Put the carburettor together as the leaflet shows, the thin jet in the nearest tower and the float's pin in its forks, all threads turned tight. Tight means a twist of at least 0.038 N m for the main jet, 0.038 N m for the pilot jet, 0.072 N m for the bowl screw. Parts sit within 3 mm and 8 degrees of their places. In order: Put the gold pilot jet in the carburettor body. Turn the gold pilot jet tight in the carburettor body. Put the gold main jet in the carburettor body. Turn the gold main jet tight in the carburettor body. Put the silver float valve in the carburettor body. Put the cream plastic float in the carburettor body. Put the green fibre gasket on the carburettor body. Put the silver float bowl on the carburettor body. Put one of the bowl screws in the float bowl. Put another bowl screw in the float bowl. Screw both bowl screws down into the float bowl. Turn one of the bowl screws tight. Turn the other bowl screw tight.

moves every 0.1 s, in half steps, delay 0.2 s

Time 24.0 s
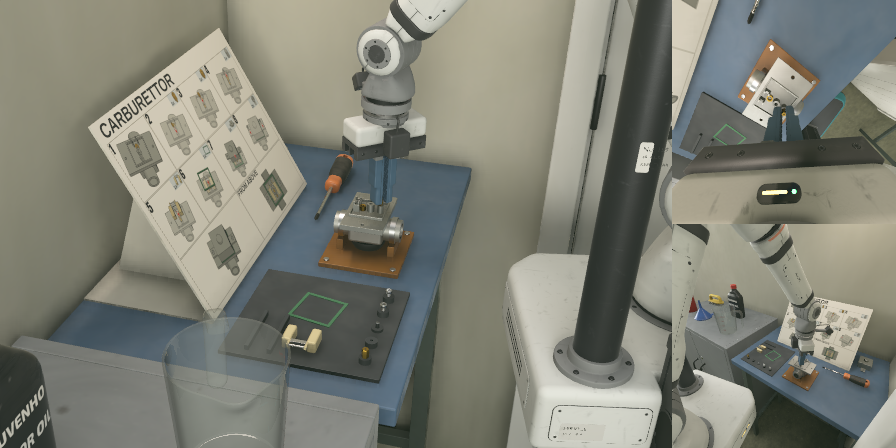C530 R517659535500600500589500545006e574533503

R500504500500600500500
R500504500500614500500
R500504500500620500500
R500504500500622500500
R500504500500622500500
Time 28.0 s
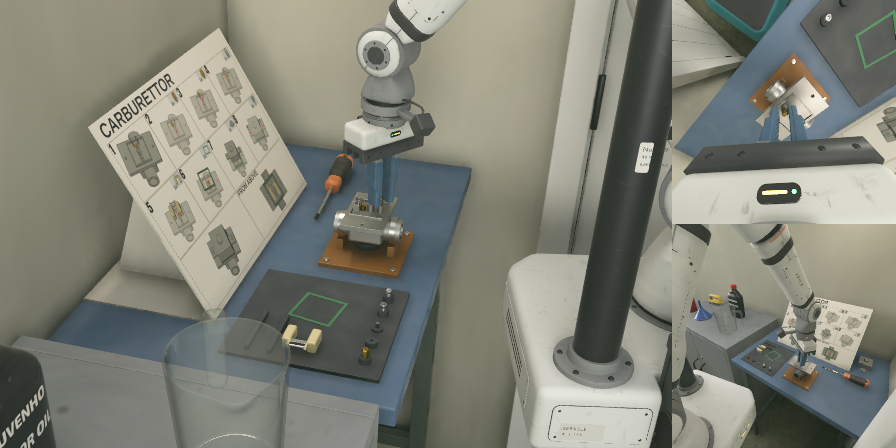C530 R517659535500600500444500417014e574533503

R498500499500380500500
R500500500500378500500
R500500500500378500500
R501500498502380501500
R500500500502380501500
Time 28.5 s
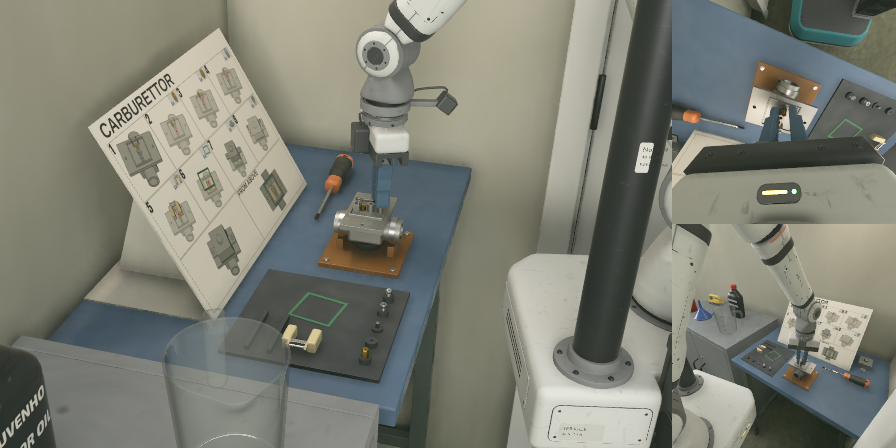C530 R517659535500600500540500408014e574533504

R500498500500378500500
R500500500500378500500
R500500500500382500500
R503500499500394500500
R502500501500412500486
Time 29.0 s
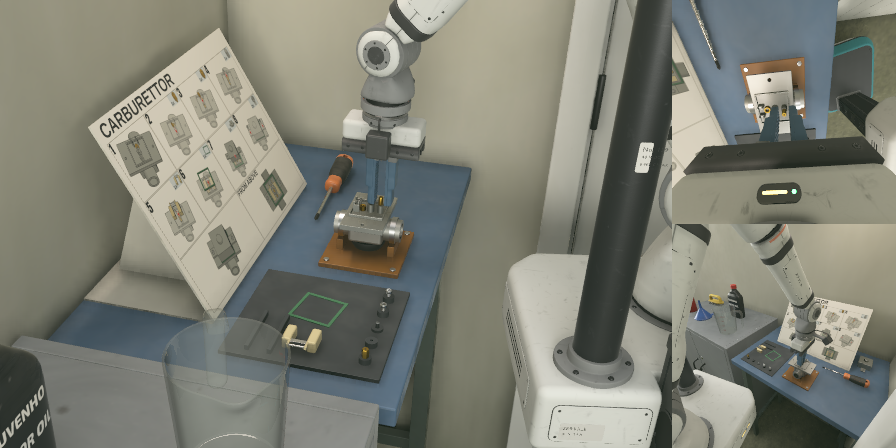C530 R517659535500600500600500505014e574533503

R500500500500448500500
hold
hold
R500500500502500501500
hold
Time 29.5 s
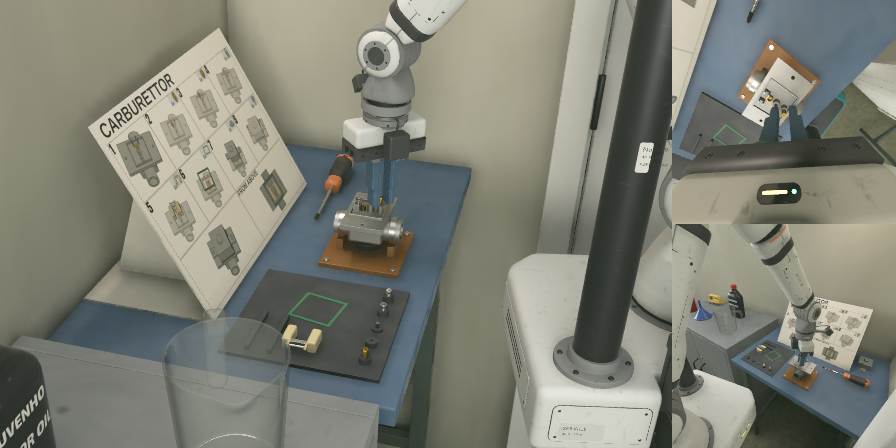C530 R517659535500600500589500545014e574533503

hold
hold
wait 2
R500498500498534499500
R500498500498572499500
R500498500500600500500
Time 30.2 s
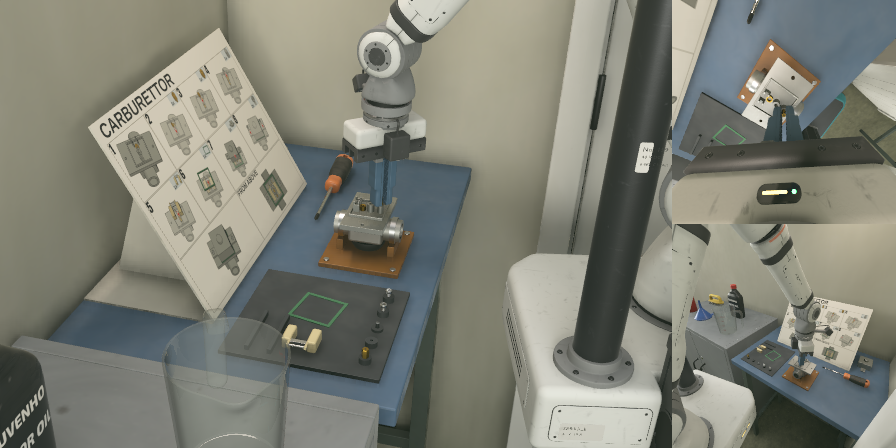C530 R517659535500600500590500543006e574533503

R500500500500612500500
R500500500500618500500
R500500500500620500500
R500500500500622500500
R500500500500622500500
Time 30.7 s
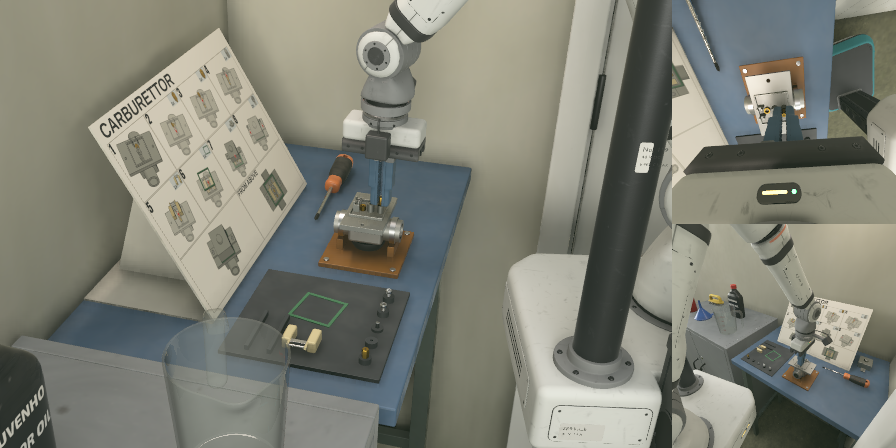C530 R517659535500600500587500450006e574533503

R500500500500620500500
R500500500500620500500
R500500500500622500500
R500500500499622502500
R500500500499620502500
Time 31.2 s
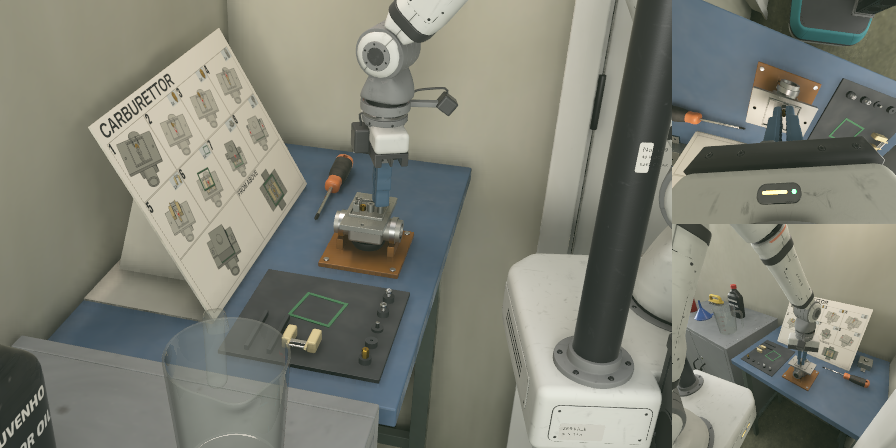C530 R517659535500600500483500401006e574533503

R500500500500620500500
R500500500500622500500
R500498500500622500500
R500500500499622502500
R500500500499620502500
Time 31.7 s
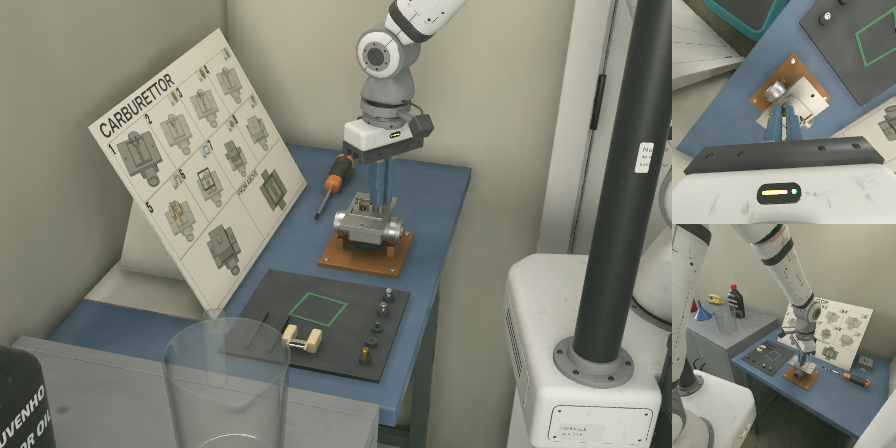C530 R517659536500600500404500471006e574533503

R500498500500620500500
R500498500500622500500
R500500500499622502500
R500500500499618502500
R500498500500606500500
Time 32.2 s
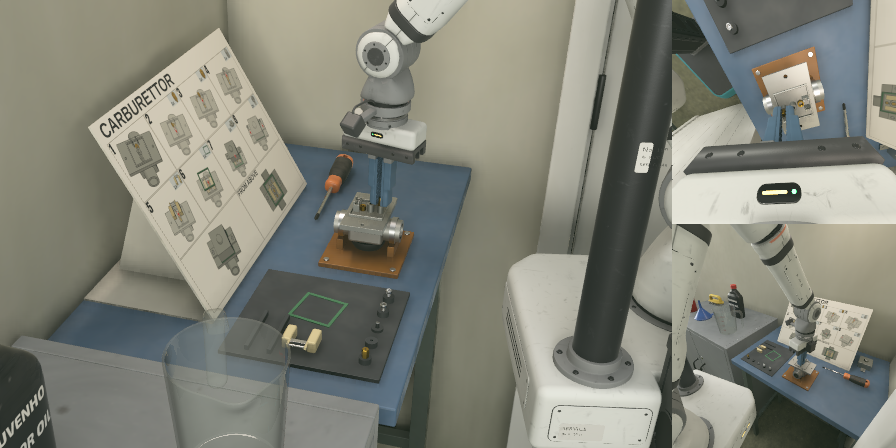C530 R517659536500600500432500573006e574533504

R500498500500588500510
R500498500500552500508
R500498500500520500500
hold
R500500500500494500500
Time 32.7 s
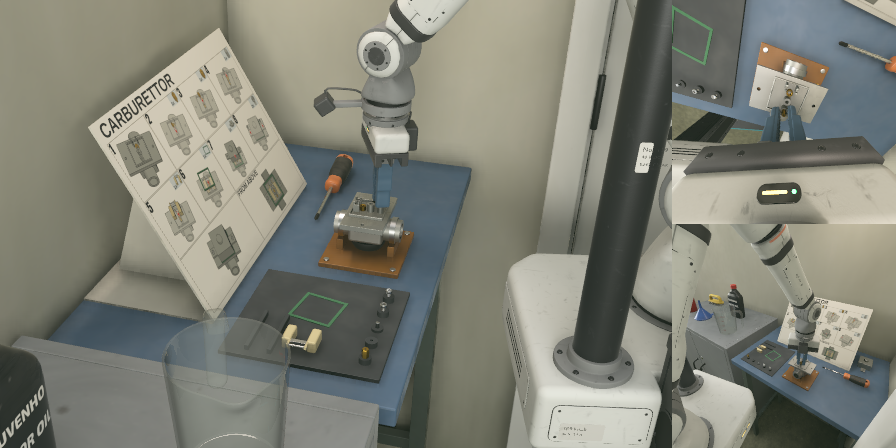C530 R517659536500600500489500599014e574533503

R500500500500464500500
R500500500500430500500
R500500500500402500500
R500500500500388500500
R500500500500380500500
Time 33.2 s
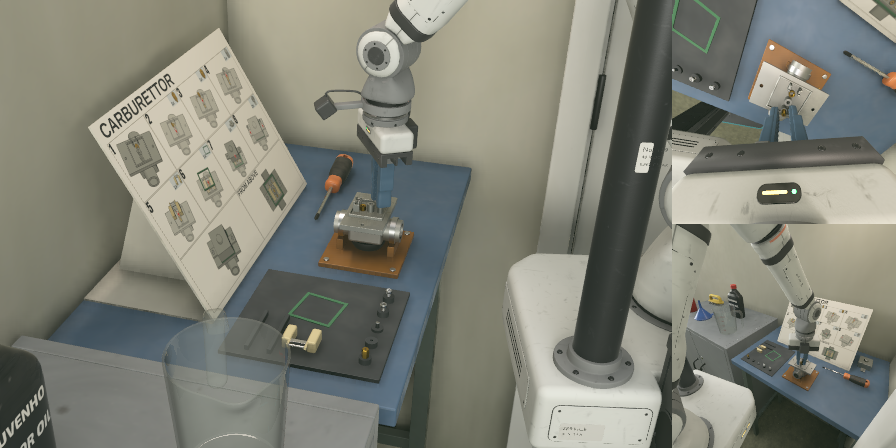C530 R517659536500600500447500585014e574533503

R500500500500378500500
R500500500500380500500
R500500500500380500500
R500500500500378500500
R500500500500378500500
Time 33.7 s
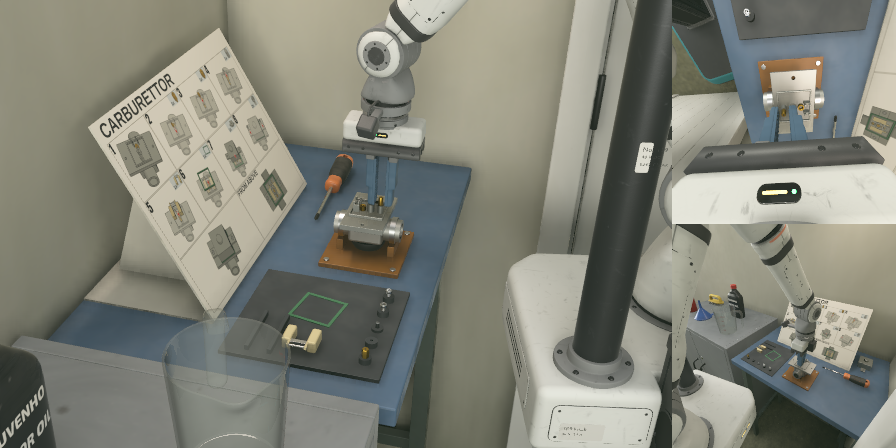C530 R517659536500600500400500502014e574533504

R500500500500380500500
R500500500500380500500
R500500500502378501500
R501498498502378501500
R501498498501380498500
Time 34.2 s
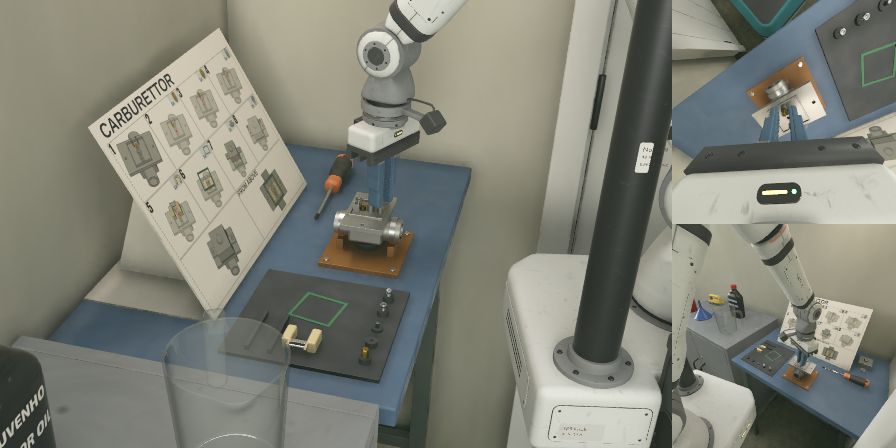C530 R517659536500600499454499411014e574533504

R500500500501380498500
R500500500500378500500
R500500500500378500500
R500500500500380500500
R500500500500380500500
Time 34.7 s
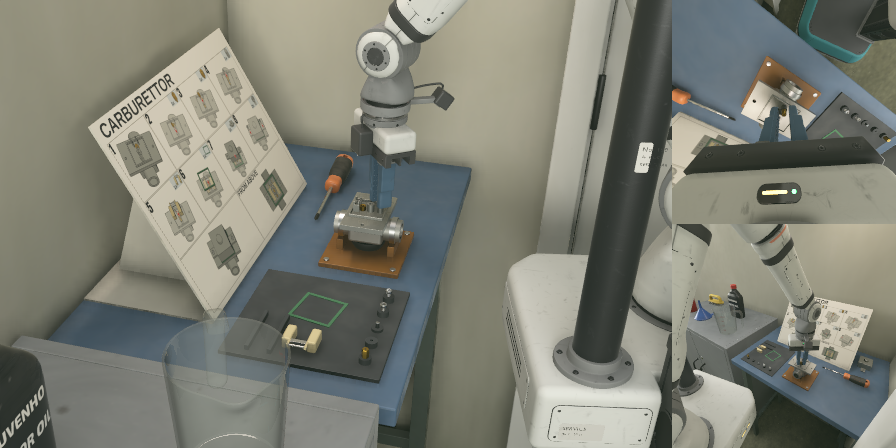C530 R517659535500600500568500426014e574533503

R500500500502380501500
R500498500502382501500
R500500500500392500500
R500500500500412500486
R502500501500448500500
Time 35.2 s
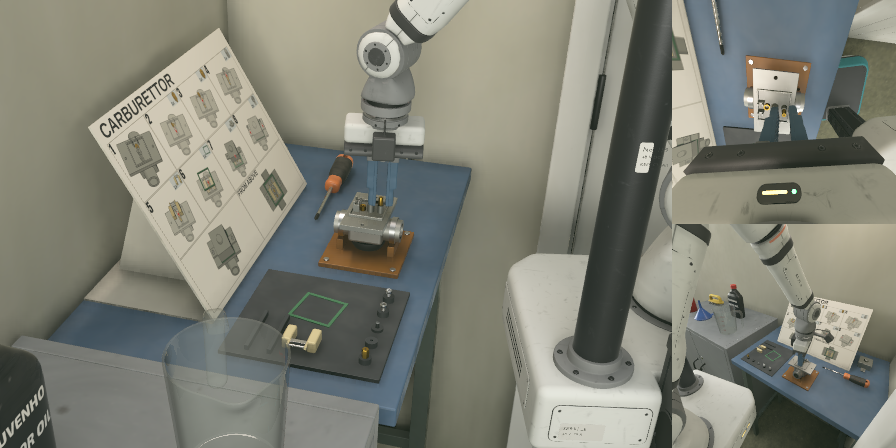C530 R517659535500600500599500514014e574533503

hold
hold
R500500500500500500500
hold
hold
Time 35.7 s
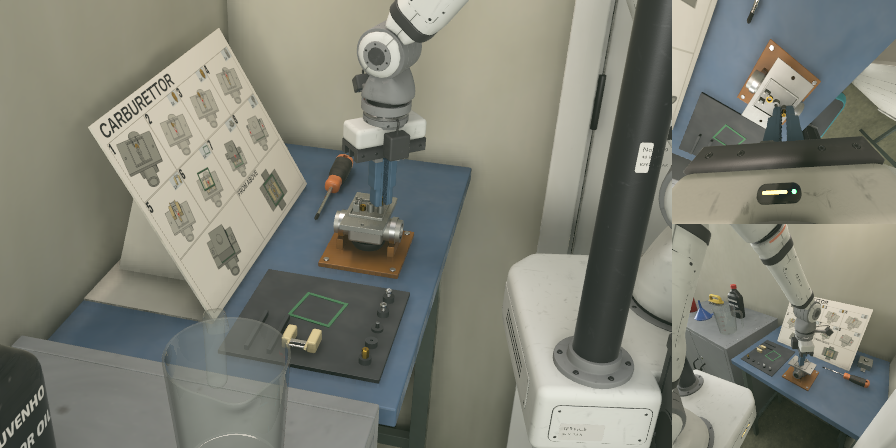C530 R517659535500600500589500545006e574533503

hold
R500500500500534500500
R500500500500572500500
R500500500500600500500
R500500500500612500500
R500500500500620500500
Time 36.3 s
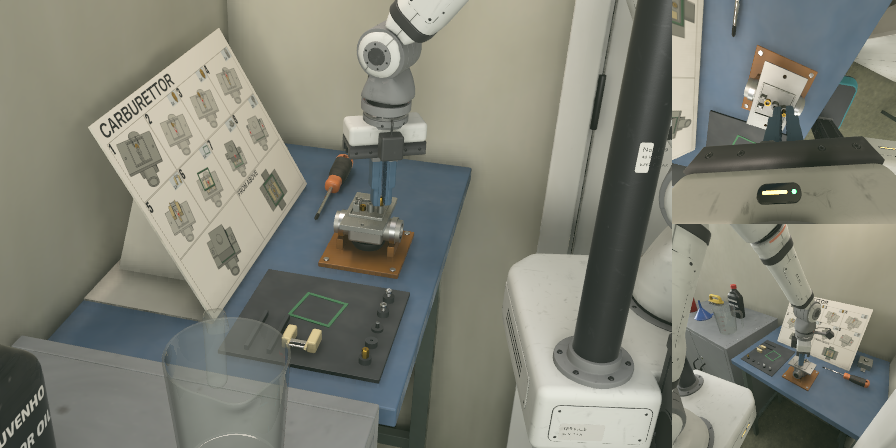C530 R517659535500600500600500502006e574533503

R500500500500622500500
R500500500500620500500
R500500500499620502500
R500500500499622502500
R500500500500622500500
